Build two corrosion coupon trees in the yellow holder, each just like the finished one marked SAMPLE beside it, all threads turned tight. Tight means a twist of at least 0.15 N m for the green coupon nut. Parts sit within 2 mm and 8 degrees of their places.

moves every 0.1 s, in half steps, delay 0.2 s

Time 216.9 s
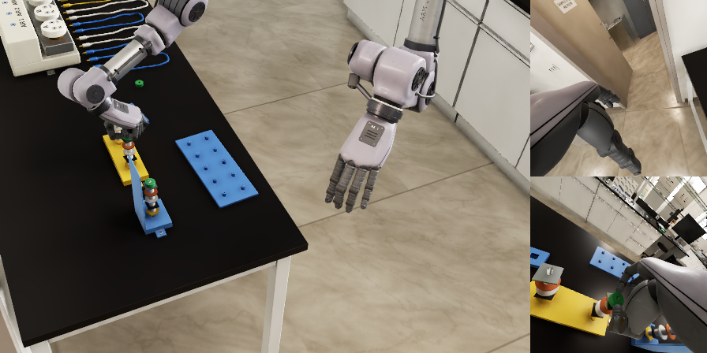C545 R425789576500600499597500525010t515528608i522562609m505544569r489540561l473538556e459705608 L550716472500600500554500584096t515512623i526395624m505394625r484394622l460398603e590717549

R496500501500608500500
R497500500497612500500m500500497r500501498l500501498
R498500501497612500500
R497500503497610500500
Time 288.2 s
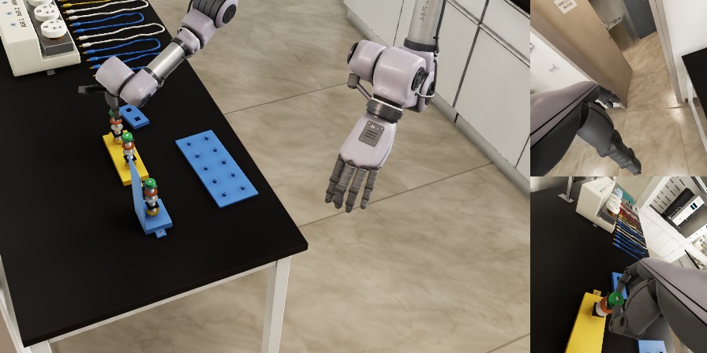C545 R412789602500600499500501600011t514527608i522562610m505545562r488543556l472540551e474717625 L550716472500600500554500584096t515512623i526395624m505394625r484394622l460398603e590717549

R504500505502398499500t500499500i500501500
R498496504500390500500t500496500i500503500
R494496502501388502500t500495500i500504500
R496498501500388503500t500497500i500504500m500499502r500500502l500499501
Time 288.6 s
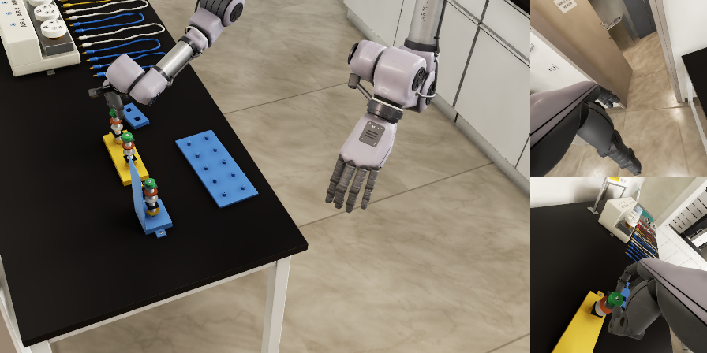C545 R412789603502600499442501581014t514526608i522564610m505545562r488542556l472540551e484720637 L550716472500600500554500584096t515512623i526395624m505394625r484394622l460398603e591717549

R497500500498390501500t501500500m500499506r500499505l500499504
R497500500498388501500t501502500r500499506l500499504
R496498498498386501500m500500506r500499506l500499505
R496498498497390500500m500500506r500499505l500499504
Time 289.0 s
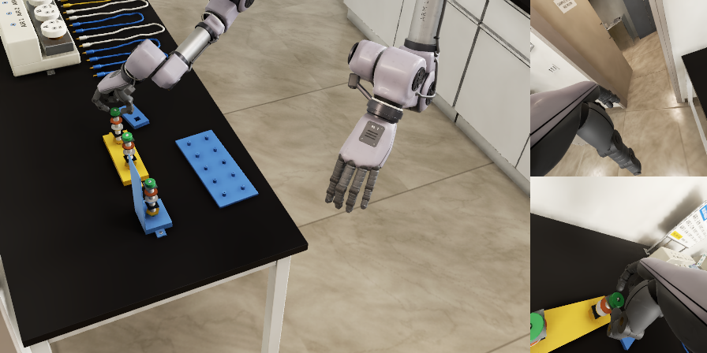C545 R411789603501600501401501511018t515523608i523568610m505544567r489541560l473539555e490719657 L550716472500600500554500584096t515512623i526395624m505394625r484394622l460398603e591717549

R496498498497394500500m500500505l500499503
R497498497497400500500m500500504r500500502l500500502
R497498497497406500500l500500501
R497498497497412500500r500500501
